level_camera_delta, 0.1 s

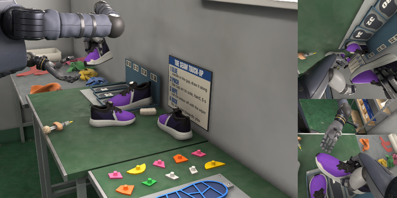R -261 367 1675, 32 94 -12, -88 34 32, 33, tips 16 21 124, 22 70 125, 4 68 125, -12 68 121, -27 68 109. L -356 418 1601, 94 -34 -7, -33 -94 11, 73, tips 15 -3 124, 21 -91 125, 4 -91 125, -12 -91 121, -27 -89 109. Base. Camera 1504, 0 34 94, 100 0 0

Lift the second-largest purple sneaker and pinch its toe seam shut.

R500499500500500500485t501529491i499484496m500489496r500496499l500500500 L511496500500501500501t500500500i500500500m500500500r500500500l499496498 B500500500
